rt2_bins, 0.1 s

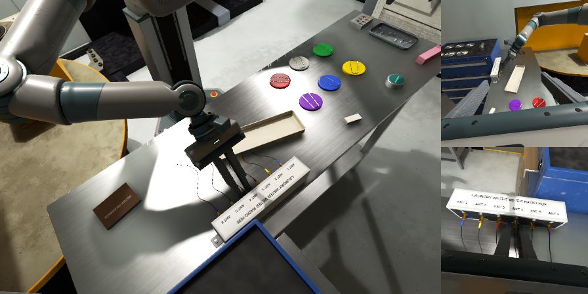R 724 -313 29, 63 -3 -77, -8 -100 -4, 15. L 645 162 293, -6 -92 -38, -100 4 4, 128. Camera 901 -471 600, -46 30 -84, 67 74 -10

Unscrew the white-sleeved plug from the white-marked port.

0 128 128 128 158 126 127 225 128 128 128 128 128 128 0
